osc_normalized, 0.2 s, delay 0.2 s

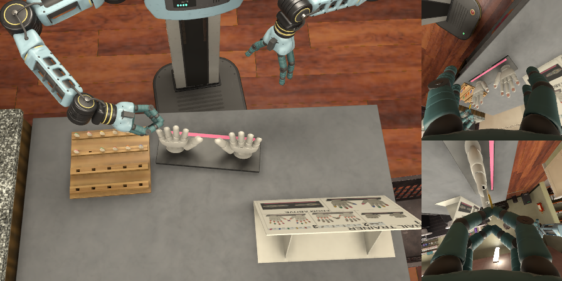R 446 -176 212, 8 84 -54, -94 25 24, 0, tips 18 -4 130, 19 7 131, -19 5 130, -19 -5 130. L 344 174 276, 15 -21 -97, 81 58 0, 112, tips 18 66 131, 19 -66 131, -19 -66 131, -19 66 131. Base. Camera 994 -103 1445, -35 6 -93, 16 99 0

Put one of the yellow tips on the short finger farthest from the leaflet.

[0.016, 0.000, -0.010, 0.009, 0.013, -0.014, 0.99, 0.000, 0.000, 0.000, 0.000, 0.000, 0.000, 0.000, 0.000, 0.000, 0.000, 0.000, 0.000, 0.000, 0.000, 0.000, 0.000, 0.000, 0.000, -1.00, 0.000, 0.000, 0.000, 0.000, 0.000, 0.000, 0.000, 0.000, 0.000, 0.000, 0.000, 0.000, 0.000, 0.000, 0.000]
